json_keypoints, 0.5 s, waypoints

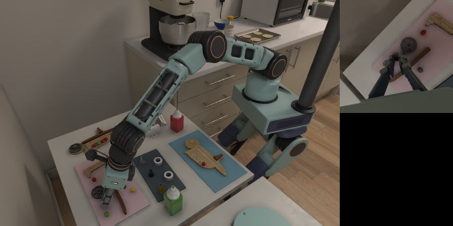R 716 254 32, 35 -7 -93, -21 -98 0, 14. Base. Camera 631 734 703, -21 -77 -60, -96 27 -1
{"arm": {"points": [674.0, 262.9, 144.3, 720.0, 270.7, 32.4, 712.9, 237.3, 32.4]}, "base": [0.0, 0.0, 0.000]}

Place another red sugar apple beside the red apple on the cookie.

{"arm": {"points": [613.1, 253.2, 197.9, 658.9, 254.0, 86.0, 650.2, 225.9, 86.2]}, "base": [-0.2, 0.0, 0.000]}
